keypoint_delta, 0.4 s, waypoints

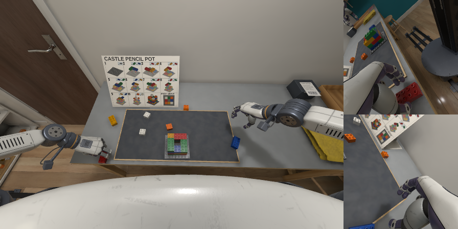R 329 555 314, 0 100 0, -51 0 86, 55, tips 14 12 125, 24 81 126, 6 82 125, -10 40 66, -22 39 59. L -345 656 177, 0 100 0, -100 0 4, 45, tips 15 -17 124, 24 -76 125, 6 -76 125, -10 -40 66, -21 -39 59. Base. Head -1 58. Camera 697, 0 85 53, 100 0 0

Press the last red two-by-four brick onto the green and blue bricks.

R500500500502500496497500504t500500500i500500500m499500500l500500500 L499519501514499500487499500t500494500i500508500m500508500r500500501l500500500 B500500500
